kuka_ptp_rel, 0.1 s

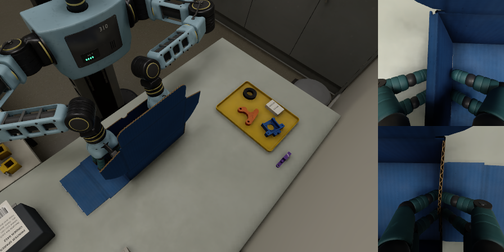R joints 101 57 -91 113 -94 85 -38, 490 -205 23, 27 3 -96, 9 -100 -1, 0, tips 19 -7 130, 19 5 120, -19 7 128, -19 -7 128. L joints 102 23 -94 106 -103 87 -1, 482 26 16, 40 4 -92, 9 -100 -1, 27, tips 19 21 109, 19 -22 109, -19 -22 109, -19 22 110. Torso joints 466. Base. Camera 830 -255 739, -34 38 -86, 68 73 6

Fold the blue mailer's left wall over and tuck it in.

L: GRIP(26.8)
